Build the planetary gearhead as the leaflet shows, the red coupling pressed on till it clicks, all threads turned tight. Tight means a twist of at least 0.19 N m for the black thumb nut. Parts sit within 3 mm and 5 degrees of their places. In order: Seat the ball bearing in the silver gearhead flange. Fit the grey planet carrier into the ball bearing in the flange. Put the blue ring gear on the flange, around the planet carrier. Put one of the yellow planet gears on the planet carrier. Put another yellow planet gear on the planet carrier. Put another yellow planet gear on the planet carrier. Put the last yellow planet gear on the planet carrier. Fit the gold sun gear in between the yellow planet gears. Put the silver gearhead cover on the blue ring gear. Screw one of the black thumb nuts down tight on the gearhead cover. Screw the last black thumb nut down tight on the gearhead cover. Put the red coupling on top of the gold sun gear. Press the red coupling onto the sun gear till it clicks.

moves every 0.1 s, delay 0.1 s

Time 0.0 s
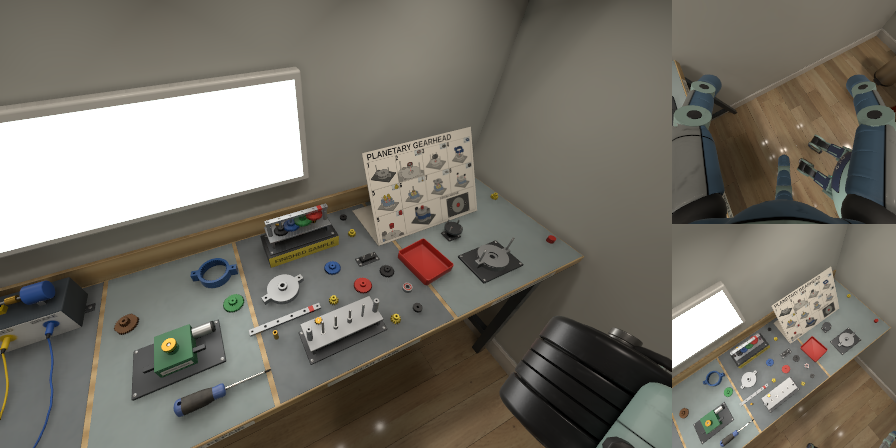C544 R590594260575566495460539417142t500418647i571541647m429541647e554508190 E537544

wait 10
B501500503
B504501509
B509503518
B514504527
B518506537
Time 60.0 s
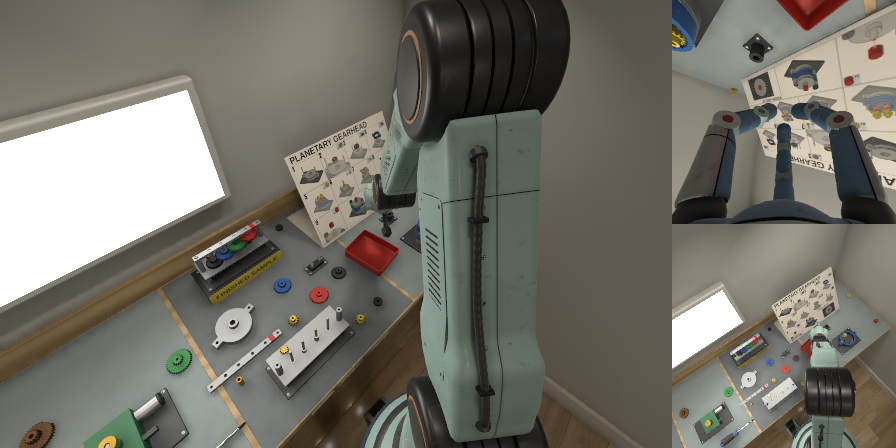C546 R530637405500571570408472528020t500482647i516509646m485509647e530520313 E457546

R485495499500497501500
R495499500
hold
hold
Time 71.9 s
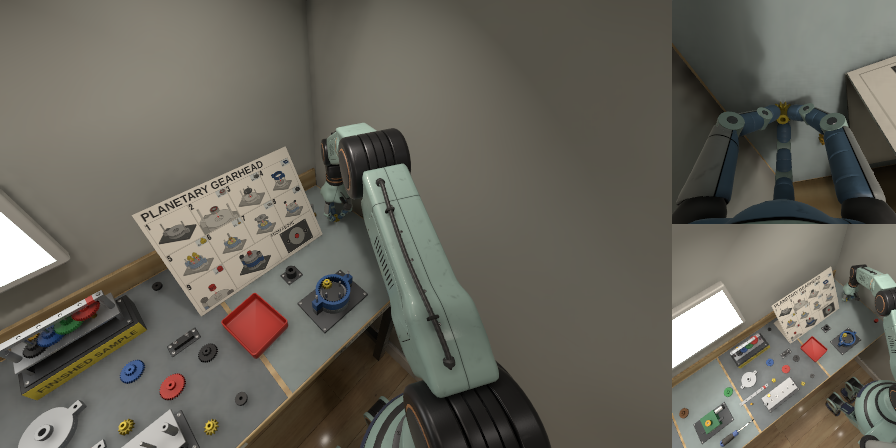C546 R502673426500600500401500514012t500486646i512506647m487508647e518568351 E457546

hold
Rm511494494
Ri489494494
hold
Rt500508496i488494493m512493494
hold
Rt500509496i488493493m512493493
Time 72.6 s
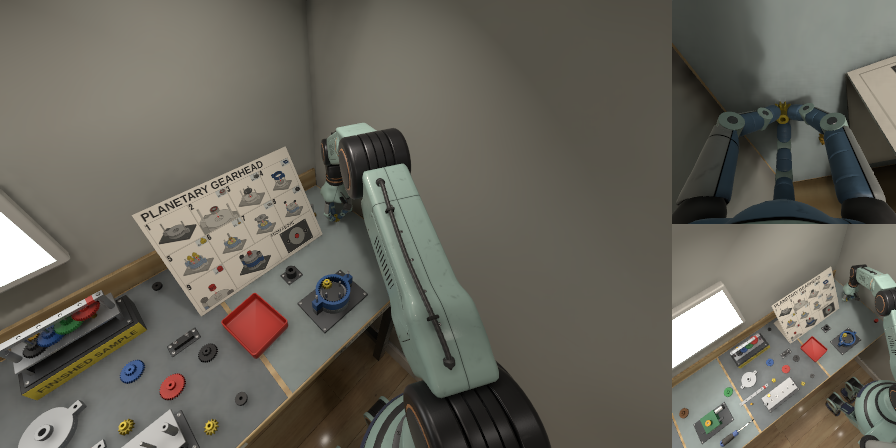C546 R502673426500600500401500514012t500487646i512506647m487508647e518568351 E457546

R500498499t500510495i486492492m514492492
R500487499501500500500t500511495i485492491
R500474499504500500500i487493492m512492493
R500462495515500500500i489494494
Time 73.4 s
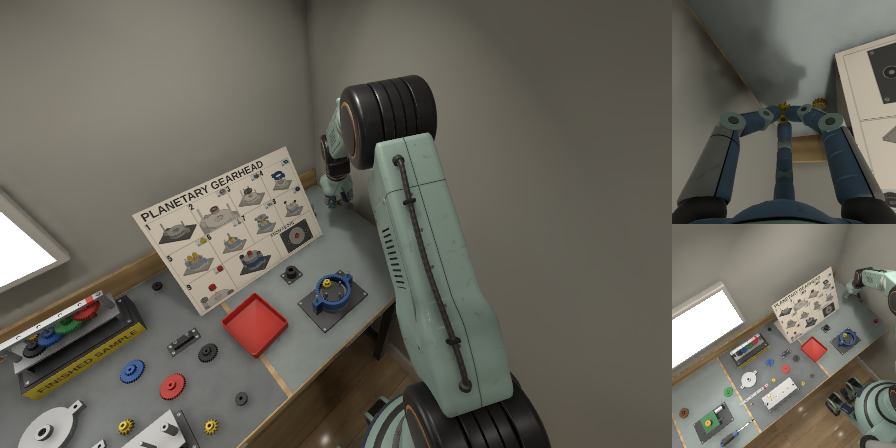C546 R502653422496594534401492512008t500488646i509505646m489507646e519540334 E457546

R503481455528500510500
R503486446517500508500i489495494m512491493
R502493441504500504500
R502497442494500501500
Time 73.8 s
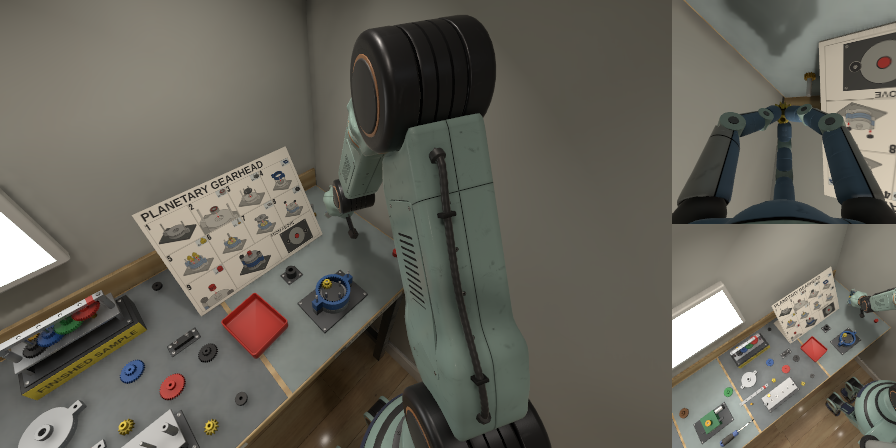C546 R503643404485573567403475506008t500488646i509505646m489507646e521524316 E457546

R501498444486500499500
R501498452477501495500
R501499460470501492500
R500499463466501491500
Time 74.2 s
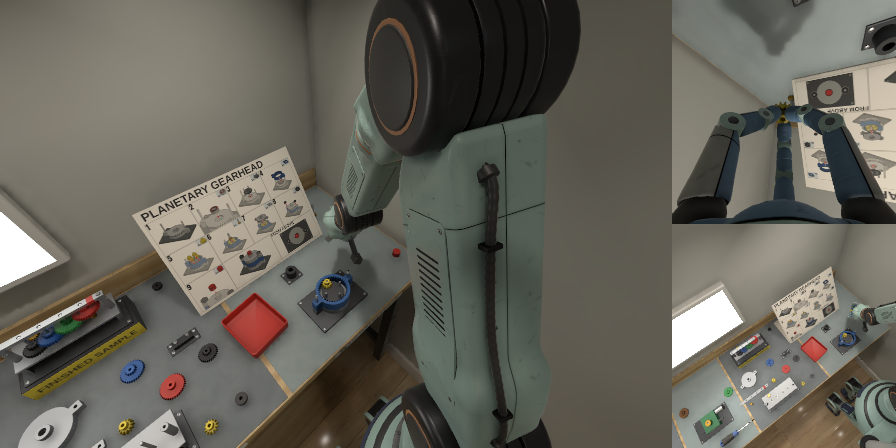C546 R504642379487584553403478511008t500487646i509505646m489507646e523516302 E457546

R499500461466501491500
R500507457472501494500
R501516457479500496500
R501521473488500498500
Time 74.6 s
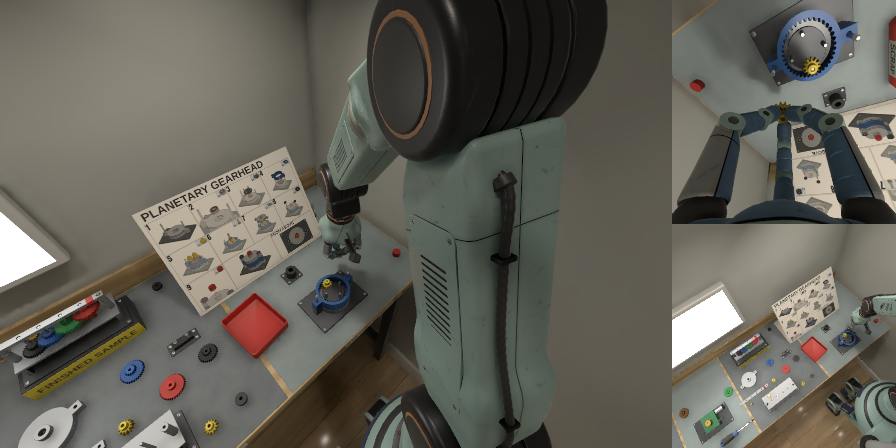C546 R505643360498599510402496519008t500487646i509505646m489507646e523515299 E457546

R500521491
R499516499
R500510500
R500505500t500511494m511490493
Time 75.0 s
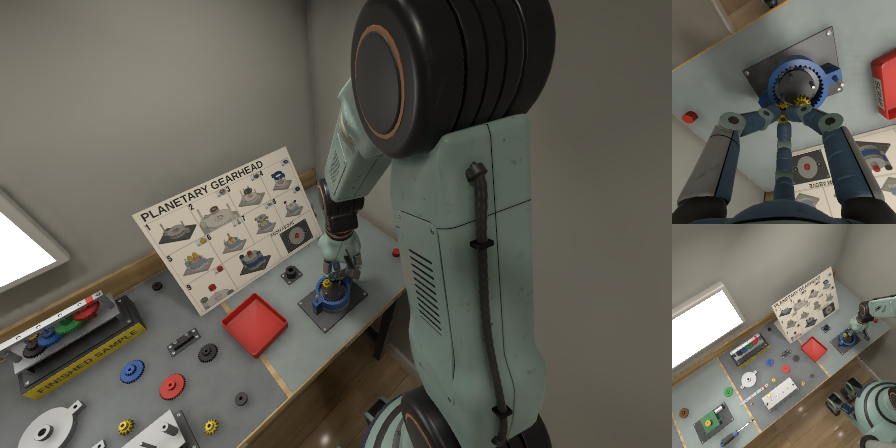C546 R505651353500600500402500519008t500487646i509505646m489507646e521518304 E457546

hold
hold
hold
hold
R501501499500503500500
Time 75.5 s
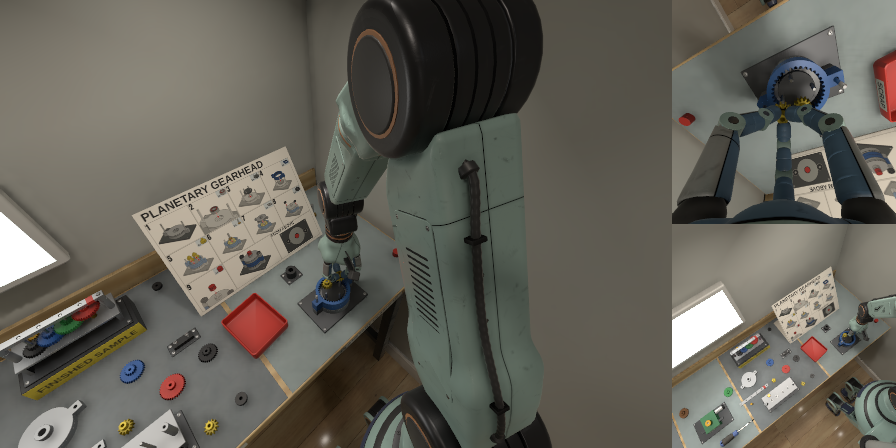C546 R505652353500600500402500519008t500488646i509505646m488506646e520518306 E457546

R501503498501509501500
R501504497501511501500i490495494
R501504499
R500505500500502501500
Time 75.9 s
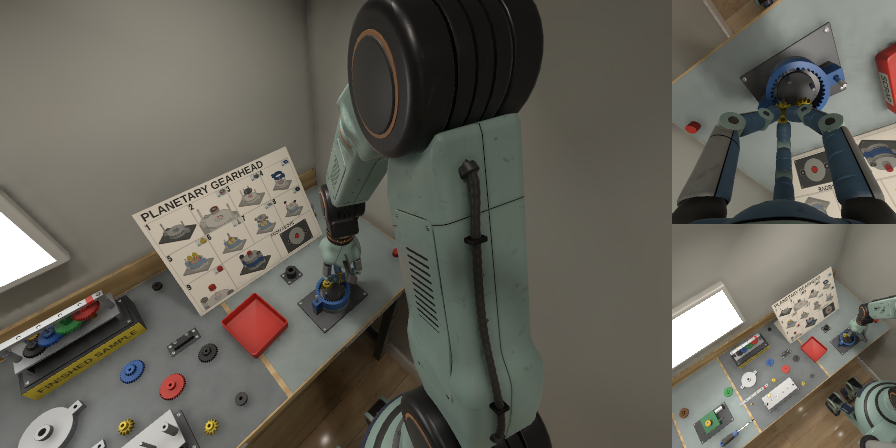C546 R505653352500600501404499529008t500488646i509505646m488506646e520518306 E457546

R500505500
R500505500500500500500
R500505500
R500505500
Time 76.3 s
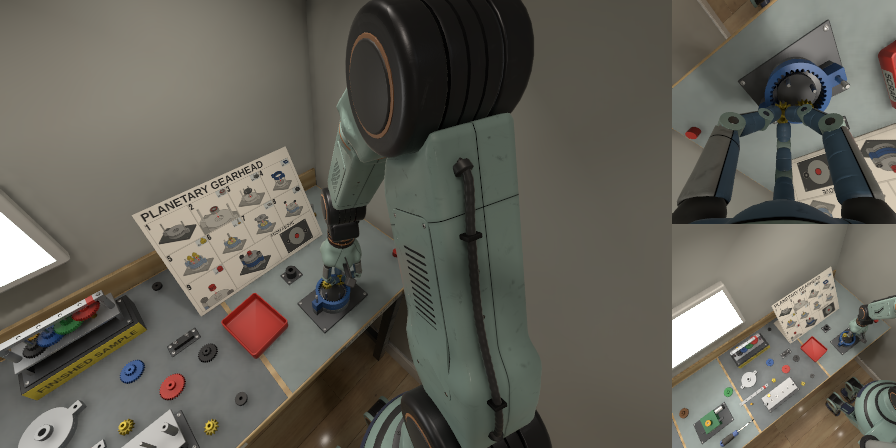C546 R505656352499600501405499531008t500488646i509505646m488506646e520519307 E457546

R500505500t499511494i491495495
R500505500
R500505500
R500505500
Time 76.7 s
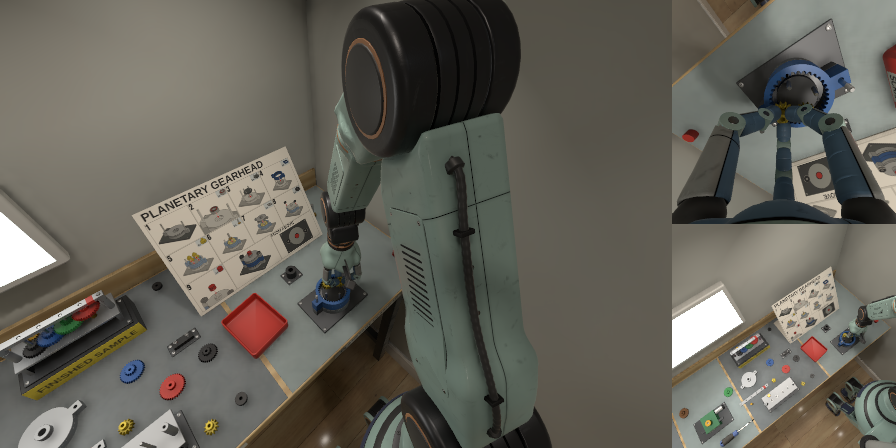C546 R505658352499600501405499531008t500488646i509505646m488506646e519520309 E457546

R500505500
R500504500
R500503500
R500502500t500507497i495497498m507494496
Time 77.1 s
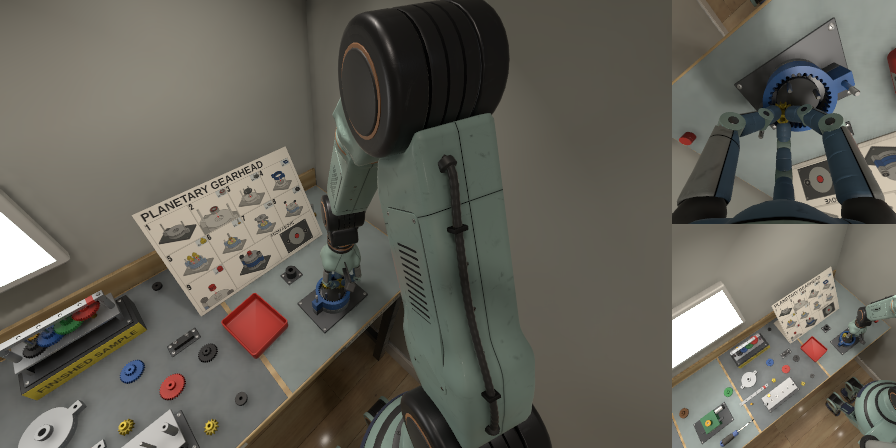C546 R505660352499600501405499531008t500488646i509505646m488506646e518521311 E457546

Rt500501499i499500499m501499499
Rt500498500i501501500m499501500
Rt500496500i503502500m497502500
hold
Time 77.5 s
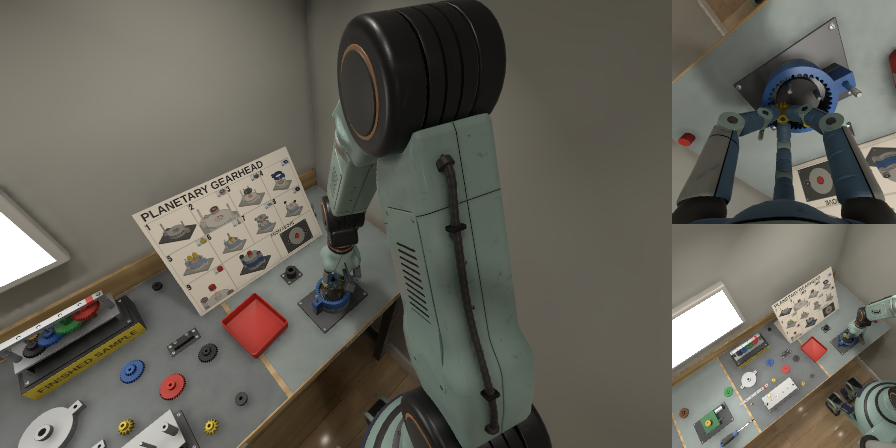C546 R505660352499600501405499531010t500486646i510505646m487507646e518522311 E457546

Rm498501500
Rm499500500
hold
Ri502501500
Rt500499500i503502500
Rm499501500
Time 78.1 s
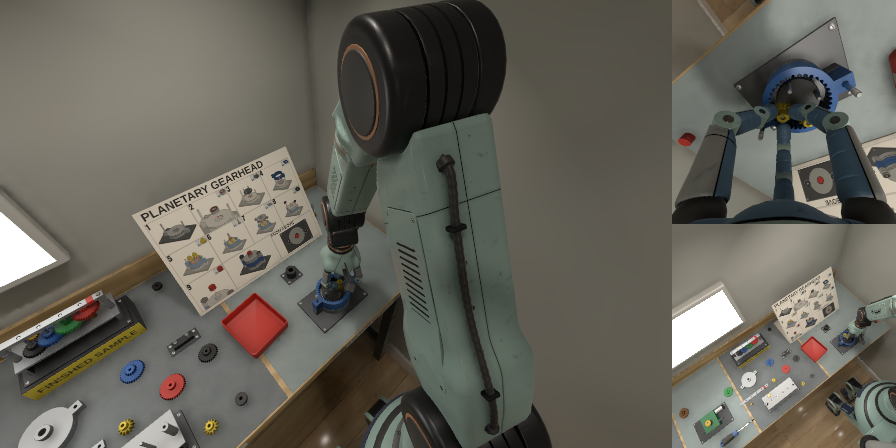C546 R505660352499600501405499531017t500483646i514507646m485508646e518522311 E457546

hold
hold
E505502
E526508
E557518
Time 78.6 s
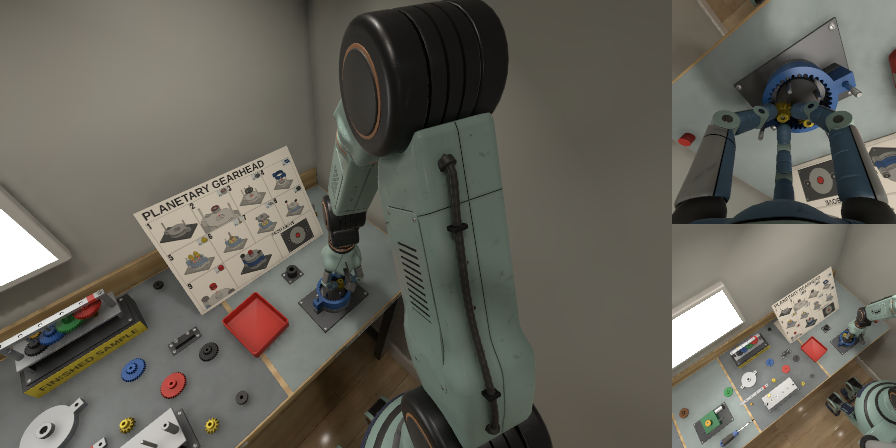C546 R507660352499600501405499532020t500482646i516509646m484509646e519522311 E457546

E589527
E609533
E611534
E593529
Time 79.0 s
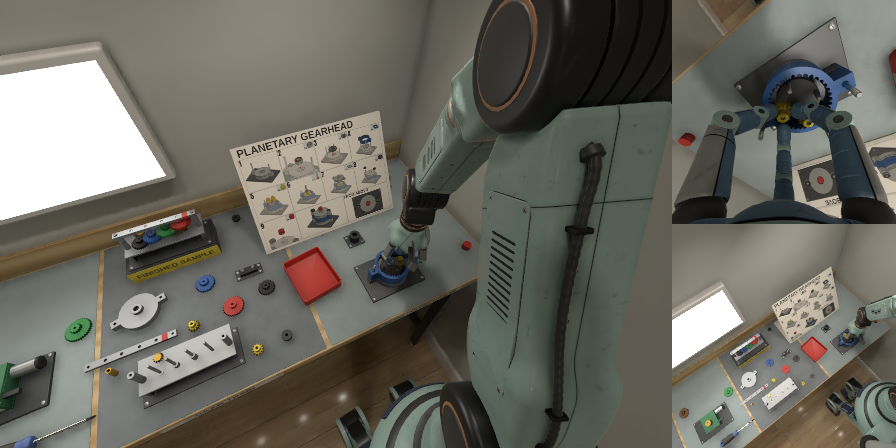C553 R551658344499600501423499564020t500482646i516509646m484509646e548519301 E479553

E560519
hold
hold
hold
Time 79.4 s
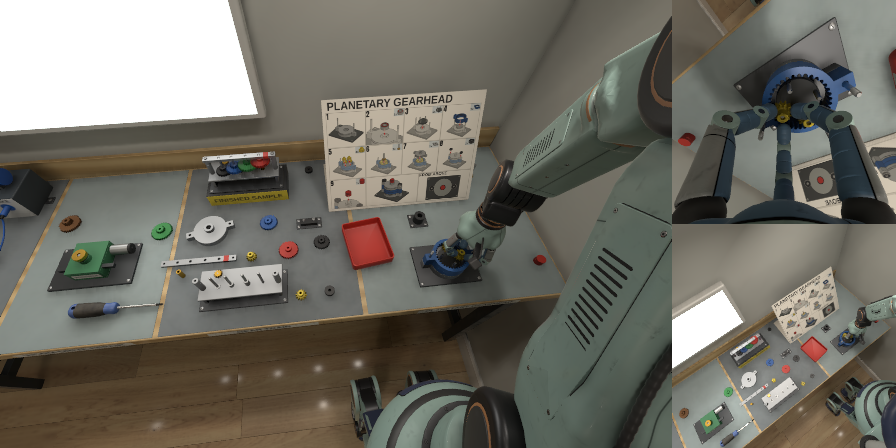C558 R579657328500600501443499582020t500482646i516509646m484509646e564518288 E494558

hold
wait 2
R500488500
R498476502
R489472512504499498500
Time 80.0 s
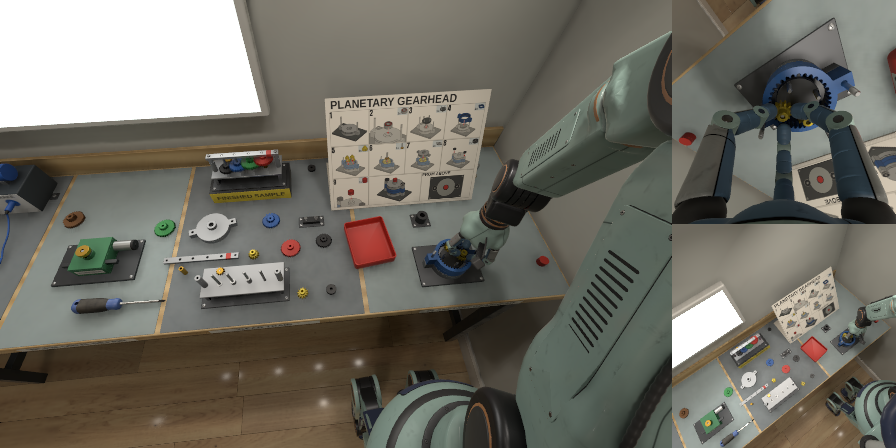C558 R580655328500600501443499582020t500482646i516509646m484509646e564517286 E494558

R479475524509498496500
R472484532519497495500
R468493534528496496500
R471497531532496498500
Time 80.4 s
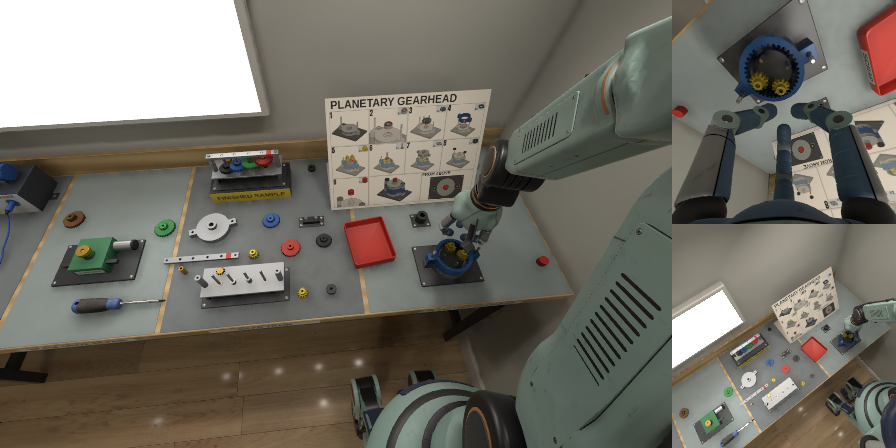C558 R572645338505598517441489580020t500482646i516509646m484509646e559512278 E494558

R473499528532496500500
R465500528526495502500
R455501531520493505500
R449501529513492506500
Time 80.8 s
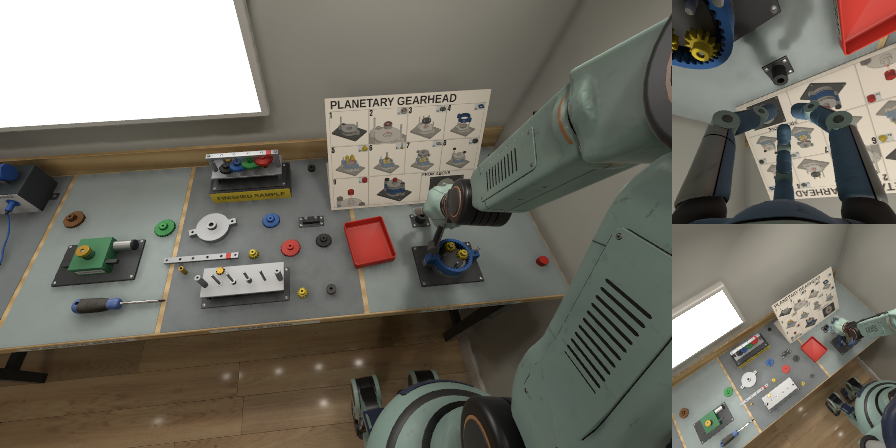C558 R559644352503582557436458564020t500482646i516509646m484509646e554513280 E494558

R444501523507491506500
R441501512502491506500
R440501502500491506500
R439501493500490506500
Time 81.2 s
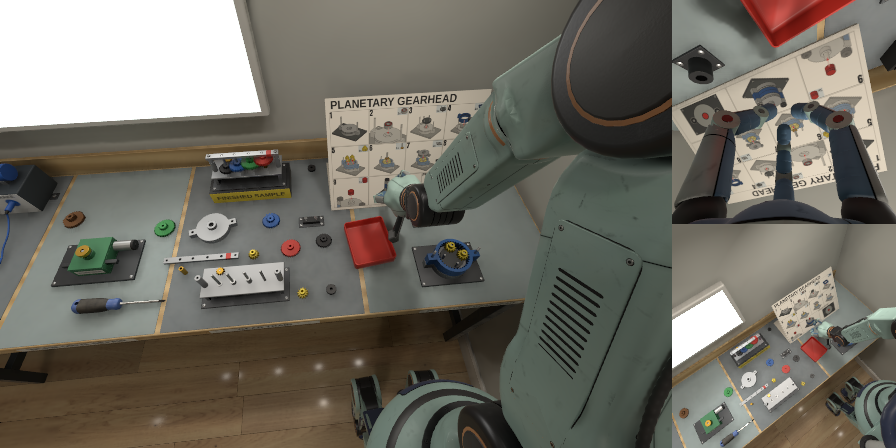C558 R535644362489574566433445551020t500482646i516509646m484509646e548517287 E494558

R440501487499490506500
R441501483498490506500
R441501481498490506500
R441501480498490506500
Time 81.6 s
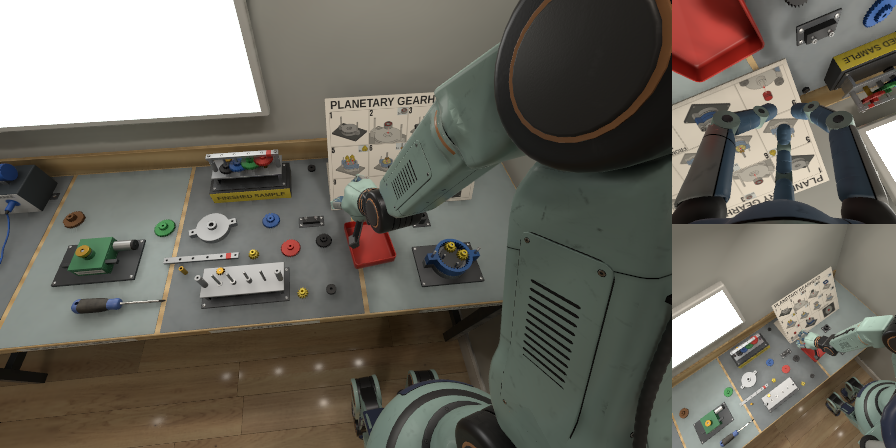C558 R508643357474573563432440542020t500482646i516509646m484509646e540518286 E494558

R441501480497490505500
R441501479497490505500
R442501478496491505500
R444502480489492499500
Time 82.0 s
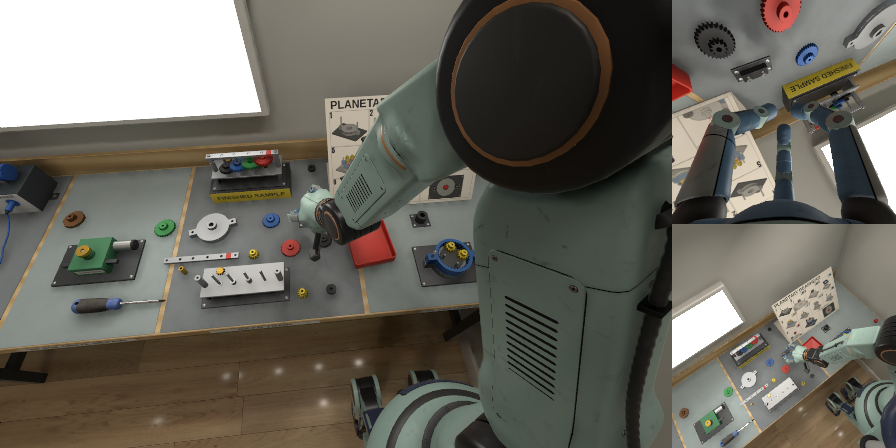C558 R482643348460573556431436534020t500482646i516509646m484509646e531519285 E494558

R447502482480492491500
R453505484474493485500
R459510486472494481500
R464519488476496476500
